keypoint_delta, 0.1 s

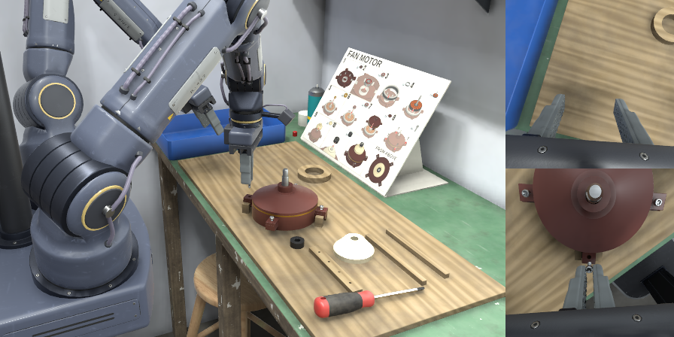R -15 477 1027, 0 100 0, -22 0 -98, 8. L -104 434 1238, 40 88 26, 55 0 -84, 59. Base. Camera 568, 0 41 91, 100 0 0

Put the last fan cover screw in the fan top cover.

R501507500497500493501500508 L500500500 B500500500
